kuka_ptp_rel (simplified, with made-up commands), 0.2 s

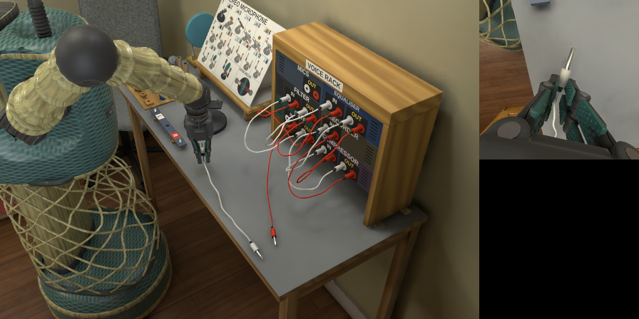R joints 137 28 41 133 -70 -48 -25, 519 -80 868, 2 2 -100, 96 27 3, 13. Torso joints 529. Camera 834 -1209 1827, -13 75 -65, 99 15 -3

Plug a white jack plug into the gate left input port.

PTP_REL {A1 3.82, A2 -4.69, A3 -2.79, A4 1.23, A5 -5.78, A6 4.82, A7 20.25}
GRIP(0.4)
